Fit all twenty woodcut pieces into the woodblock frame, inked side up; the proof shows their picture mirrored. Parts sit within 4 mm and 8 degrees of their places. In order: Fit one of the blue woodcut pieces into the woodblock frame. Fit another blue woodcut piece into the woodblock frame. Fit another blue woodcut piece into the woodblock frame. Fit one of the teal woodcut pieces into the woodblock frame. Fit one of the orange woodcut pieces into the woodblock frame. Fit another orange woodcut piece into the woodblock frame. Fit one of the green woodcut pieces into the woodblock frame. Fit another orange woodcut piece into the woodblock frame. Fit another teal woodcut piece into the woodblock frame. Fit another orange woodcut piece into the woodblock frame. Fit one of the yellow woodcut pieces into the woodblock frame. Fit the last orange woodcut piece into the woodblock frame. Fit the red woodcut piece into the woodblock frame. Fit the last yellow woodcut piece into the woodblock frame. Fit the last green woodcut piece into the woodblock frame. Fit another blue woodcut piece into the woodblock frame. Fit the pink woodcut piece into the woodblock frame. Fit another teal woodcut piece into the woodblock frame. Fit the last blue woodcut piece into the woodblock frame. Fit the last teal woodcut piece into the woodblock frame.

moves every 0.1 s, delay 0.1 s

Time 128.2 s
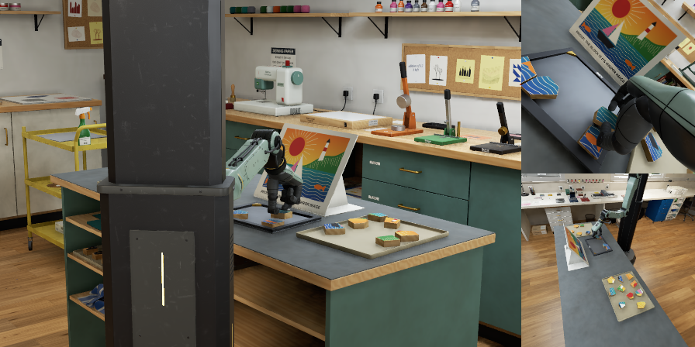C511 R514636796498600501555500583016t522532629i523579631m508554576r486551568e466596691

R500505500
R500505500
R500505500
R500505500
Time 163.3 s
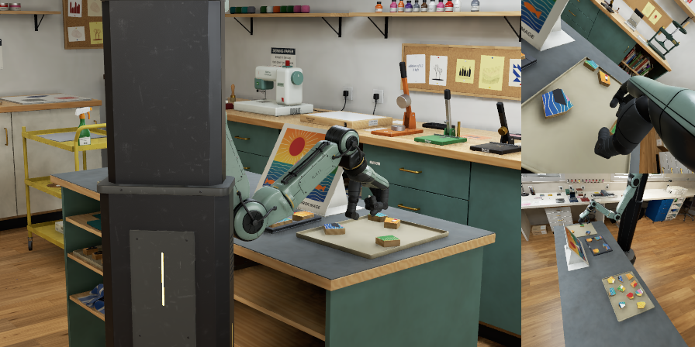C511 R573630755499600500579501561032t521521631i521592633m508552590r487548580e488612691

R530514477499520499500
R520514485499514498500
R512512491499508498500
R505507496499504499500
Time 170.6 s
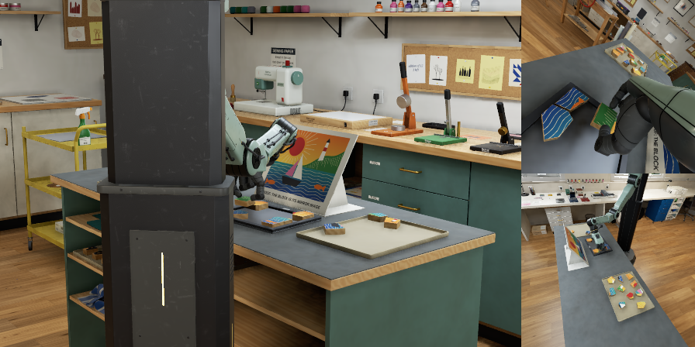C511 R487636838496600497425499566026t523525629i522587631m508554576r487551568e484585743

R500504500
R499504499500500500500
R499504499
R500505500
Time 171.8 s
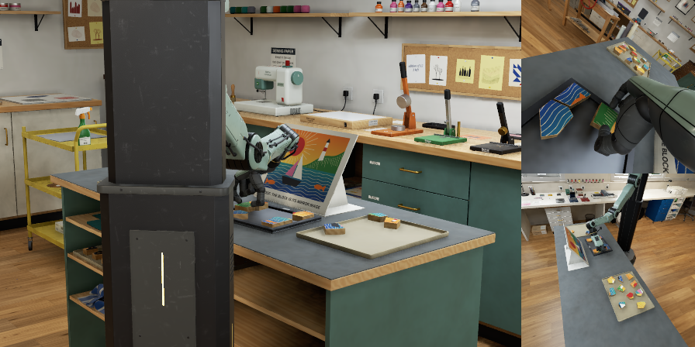C511 R487641839494600495425499566026t523525629i522587631m508554576r487551568e486581745

hold
Rt498507498r500501499
Rt499503499i501496499
Rt500500499i500500501r500499500
Rt500499500i500501500r500499501
hold
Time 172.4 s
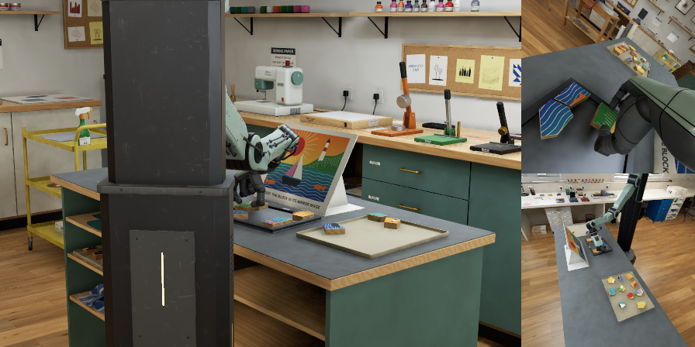C511 R487641839494600495425499566027t523525629i522587631m508554576r487551567e486581745

Rt500498500i500502499
Rt500498500i500502500
Rt499498501i499503501m500499506r500499505
Rm500499507r500498507
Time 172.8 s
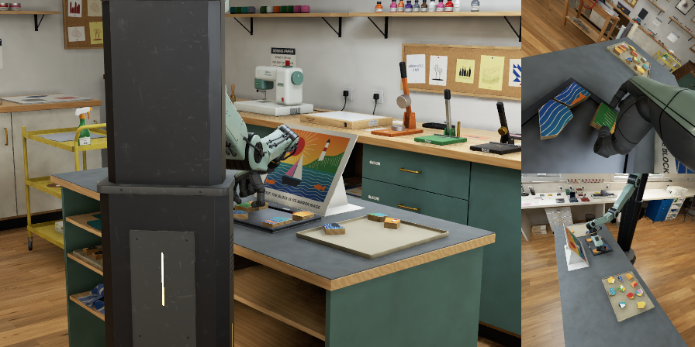C511 R487641839495600495425499566030t523522629i522589631m508554576r487551568e486581745

R500497500m500501508r500498508
R500494500m500500507r500499506
R500491500m500500506r500500504
R500489500m500499505
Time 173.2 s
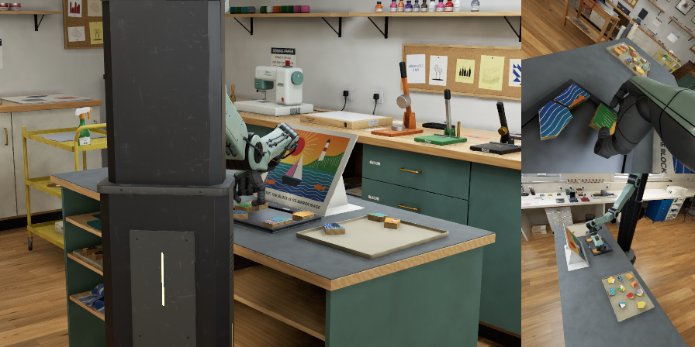C511 R487640839495600495425499566031t522522630i522591632m508553586r487548578e486581745

R500492500r500500502
R500496500r500500501
hold
hold
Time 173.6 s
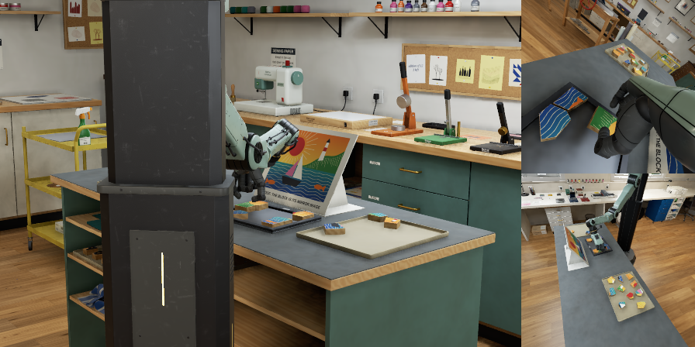C511 R487637839495600495425499566031t522522630i522591632m508553589r487548580e486581745

Rt500501499
R500495500t500501500
R502488499500502500500t500503499i501497499m500500499r500500499
R510481496500507500500t500501499i500499499m500500501r500500501
R518477491500513500500t500501500i500499500m500499500r500499500
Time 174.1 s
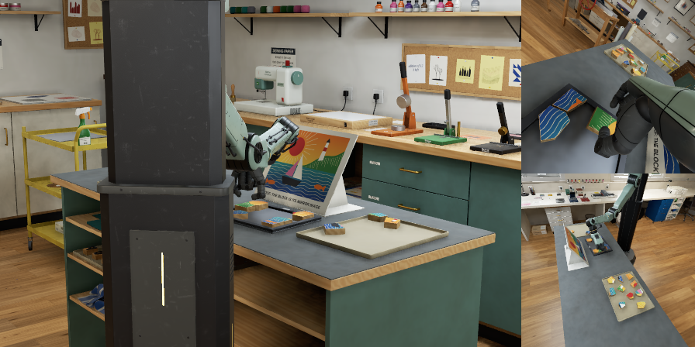C511 R487634839495600495425499567029t522523630i522590631m508553589r487549580e486582745

R527476487500520500500t500504498i500496498m500500498r500500498
R534477484500525500500t500499500i500501500m500500499r500500499
R537478482500527499500t500503499i500497499
R539478481499529499500t500499500i500501500m500500502r500500502
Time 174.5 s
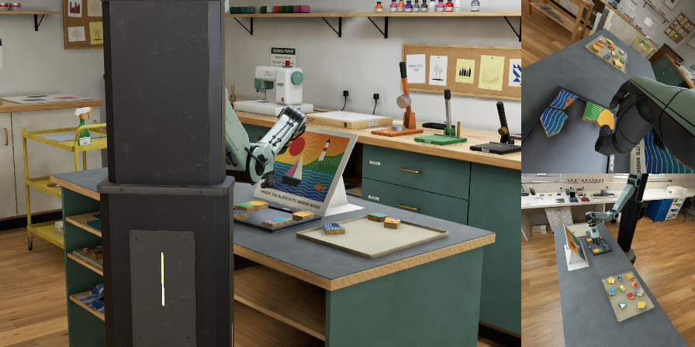C511 R498624834494600498447498585025t522525628i522587630m508552588r487548578e488589737

R540482482499530499500m500500501r500500501
R541488482500529499500i500501500
R541495482500529499500
R541501482499530499500
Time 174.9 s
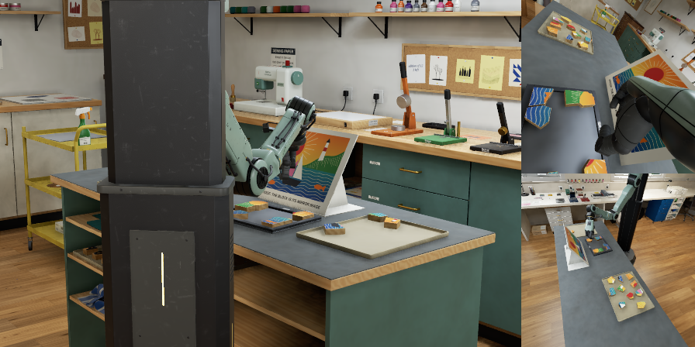C511 R516616826494600501489499599026t522525628i522588630m508552590r487548580e489595728

R540505482499530499500
R540506482499530498500
R540507482499530498500
R540506482499529498500
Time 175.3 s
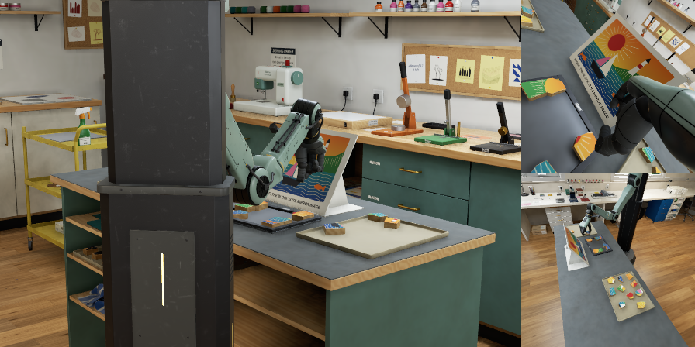C511 R534617819495600502534499594026t522525628i522588630m508552590r487548580e490599722

R540505481499529499500
R540503481499530499500
R540502482498530499500
R540502482498530499500
